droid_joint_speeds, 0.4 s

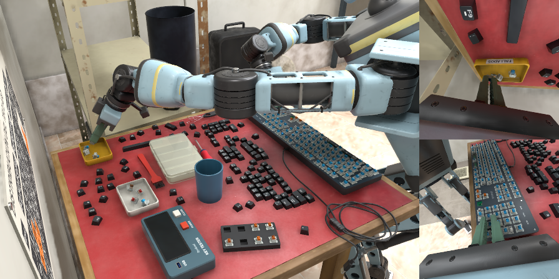R joints 114 18 -86 92 124 -75 101, 403 51 788, -59 45 -67, 57 82 5, 10. L joints 126 34 -99 43 69 -58 51, 789 467 794, 50 32 -81, -55 83 0, 6. Torso joints 258. Base. Camera 69 1089 1346, 41 -73 -54, -88 -48 -2

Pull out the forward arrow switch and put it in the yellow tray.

[0.00, 0.00, 0.00, 0.00, 0.00, 0.00, 0.00, 0.91, -0.05, -0.02, 0.01, -0.03, -0.01, 0.04, 0.00, 0.81, 0.000, 0.000, 0.000, 0.000]
